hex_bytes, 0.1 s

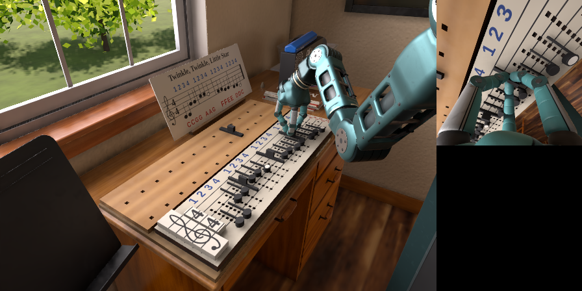R 209 476 840, -2 100 2, 81 3 -59, 5, tips 0 -9 152, 9 5 152, -11 6 151. Base. Camera 528, -2 53 85, 100 3 0

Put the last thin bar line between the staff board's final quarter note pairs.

800800800800800800F338007F080080480F8017FB80F801800800800
